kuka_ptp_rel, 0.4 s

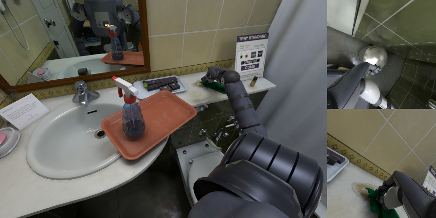R joints -8 45 46 95 30 -52 11, 443 -729 855, 38 -31 -87, 67 -56 49, 1, tips 13 33 124, 21 49 125, 4 50 126, -13 47 122, -27 49 109. L joints -37 38 -26 92 74 9 89, 260 243 483, 69 -70 -20, -22 -46 86, 96, tips 15 12 123, 21 -106 124, 4 -106 125, -13 -107 122, -28 -104 102. Torso joints 568. Base. Head -44 43. Camera 110 -58 1285, 53 -51 -68, -69 -72 0

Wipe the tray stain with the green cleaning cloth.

R: PTP_REL {A1 1.67, A2 0.29, A3 -2.13, A4 -2.56, A5 -0.72, A6 1.75, A7 0.08}
R: GRIP(0.0)
L: PTP_REL {A1 -0.04, A2 -0.06, A3 0.09, A4 0.03, A5 0.03, A6 -0.08, A7 -0.10}
